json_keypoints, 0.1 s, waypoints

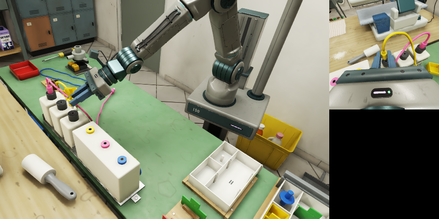R 636 -338 1050, 73 -46 -50, -53 -85 1, 17. Camera 1013 182 1502, -70 -35 -62, -51 86 9
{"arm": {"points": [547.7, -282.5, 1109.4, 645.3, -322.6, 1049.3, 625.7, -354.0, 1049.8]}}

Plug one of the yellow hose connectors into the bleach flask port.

{"arm": {"points": [549.7, -283.5, 1101.2, 642.2, -330.8, 1040.4, 631.4, -347.7, 1040.5]}}
